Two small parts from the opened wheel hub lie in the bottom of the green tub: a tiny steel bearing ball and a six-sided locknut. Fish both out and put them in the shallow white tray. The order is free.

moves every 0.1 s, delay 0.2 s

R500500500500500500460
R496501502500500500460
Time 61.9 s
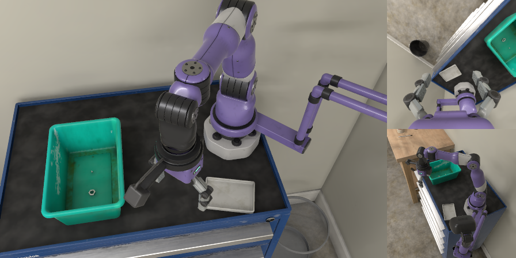C550 R497641331500600500418500558082

R491503506500500500460
R481507511
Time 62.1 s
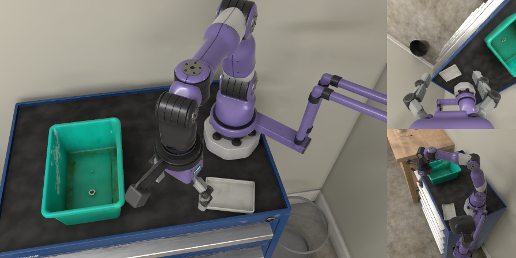C550 R497641332500600500418500558082

R471510517
R464510522500500500460
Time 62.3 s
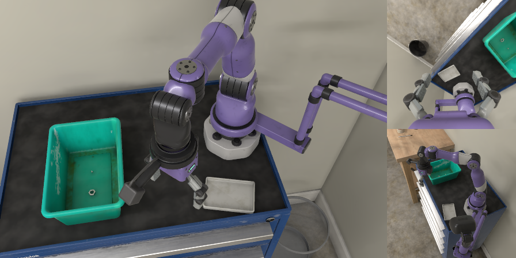C550 R491643335500600500418500558067

R461510524500500500467
R459510524
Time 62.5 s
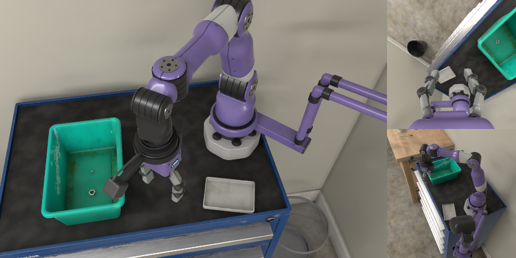C550 R485645339501600500418501558042

R458510525
R458510525
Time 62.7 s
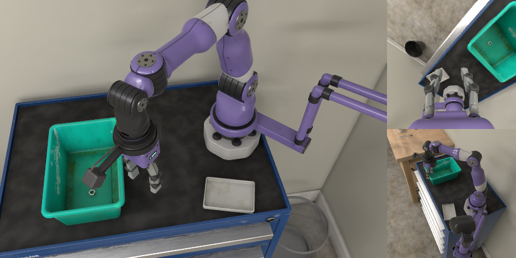C550 R473648345501600500418501558026

R458510524
R460510523
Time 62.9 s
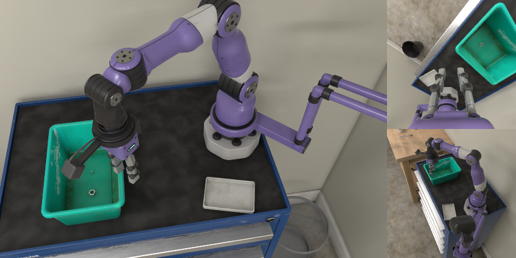C550 R466649349501600499418501558025

R464511522
R469511518
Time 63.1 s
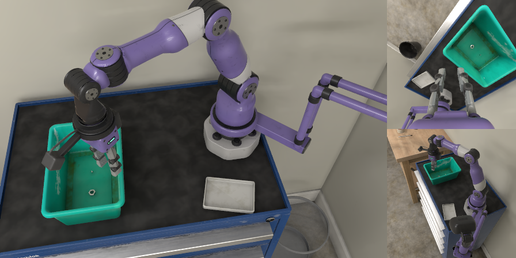C550 R455652356501600500418501558025

R473511515
R479512512
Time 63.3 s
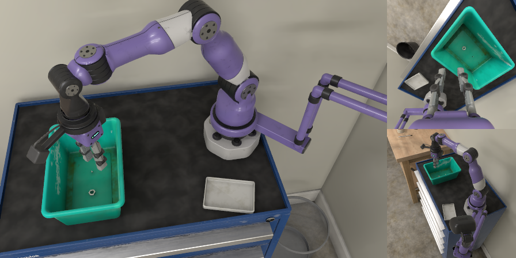C550 R450654359501600500418501558025

R484512509
R489511506
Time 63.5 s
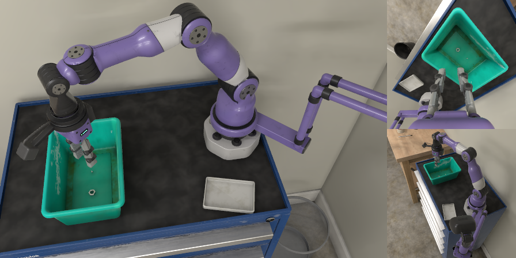C550 R445657361501600500418501558025

R494510503
R497508502
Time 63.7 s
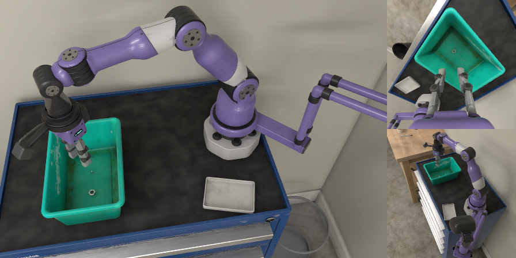C550 R442660363501600500418501558025

R498506501
R499504500
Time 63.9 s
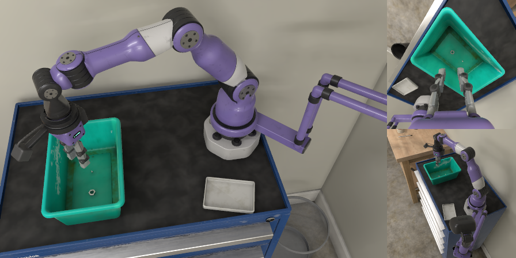C550 R442661363501600500418501558025

hold
hold
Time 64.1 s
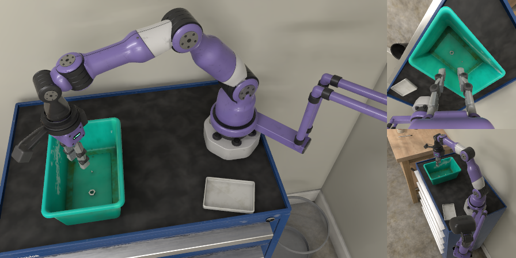C550 R442662363500600500418500558025

R500501500
R500507500500498500500
R500516500500496500500
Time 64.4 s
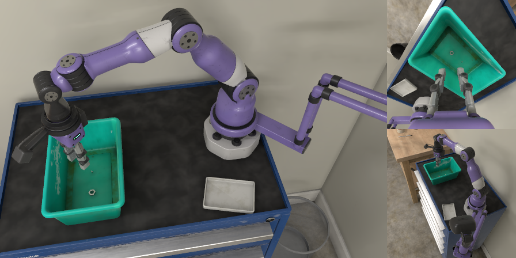C550 R442662363500600500418500558025

R500529500500492500500
R500539500500489500500
